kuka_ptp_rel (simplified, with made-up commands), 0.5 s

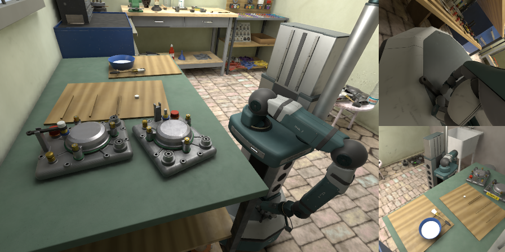R joints -104 91 98 32 167, 20 189 252, -11 -11 -99, 41 -91 6, 0, tips 18 36 105, 19 57 106, 7 44 63. Torso joints 370. Base. Camera 695 500 1251, -40 -70 -59, -88 47 6

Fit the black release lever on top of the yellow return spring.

PTP_REL {A1 -0.30, A2 -1.76, A3 1.24, A4 0.47, A5 0.21}
SET_torso({t1 1.4})
